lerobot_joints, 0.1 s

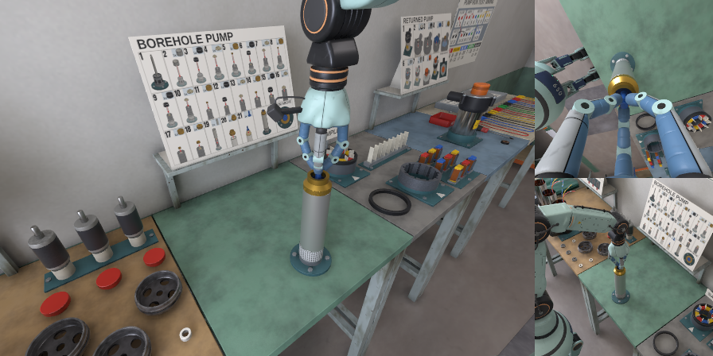R joints 3 0 113 0 58 47, 384 -18 1079, 2 -1 -100, 65 -76 1, 7, tips 0 -11 146, 10 6 146, -11 6 146. Torso joints 269. Base. Camera 75 308 1336, 70 -46 -55, -57 -82 -3
{"j1.pos": 2.6, "j2.pos": 0.3, "j3.pos": 113.1, "j4.pos": 0.1, "j5.pos": 57.5, "j6.pos": 47.1, "grip.pos": 5, "thumb_x.pos": 0.0, "thumb_y.pos": -11.0, "thumb_z.pos": 146.4, "index_x.pos": 10.0, "index_y.pos": 5.6, "index_z.pos": 146.5, "middle_x.pos": -10.6, "middle_y.pos": 6.3, "middle_z.pos": 146.3, "t1.pos": 269.3, "forward.pos": 0.0, "left.pos": 0.0, "turn_left.pos": 0.0}

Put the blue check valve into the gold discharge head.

{"j1.pos": 2.5, "j2.pos": 0.9, "j3.pos": 114.1, "j4.pos": 0.1, "j5.pos": 55.8, "j6.pos": 47.1, "grip.pos": 0, "thumb_x.pos": 0.0, "thumb_y.pos": -4.6, "thumb_z.pos": 143.7, "index_x.pos": 0.5, "index_y.pos": 0.2, "index_z.pos": 141.1, "middle_x.pos": -1.6, "middle_y.pos": 0.6, "middle_z.pos": 141.0, "t1.pos": 269.3, "forward.pos": -0.1, "left.pos": 0.0, "turn_left.pos": 0.0}
